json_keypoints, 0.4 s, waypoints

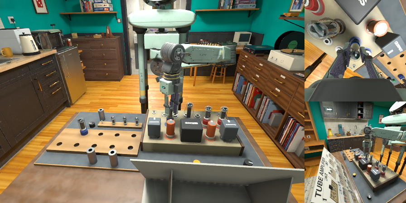R 604 36 142, 1 1 -100, 67 -74 0, 27. Base. Camera 1203 -13 514, -88 -4 -48, -4 100 -2
{"arm": {"points": [603.0, 35.4, 261.9, 588.3, 53.4, 141.9, 619.6, 18.7, 141.9]}, "base": [0.0, 0.0, 0.000]}

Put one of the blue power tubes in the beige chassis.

{"arm": {"points": [603.0, 35.5, 261.9, 583.8, 58.4, 141.9, 624.0, 13.8, 142.0]}, "base": [-0.1, 0.2, 0.000]}
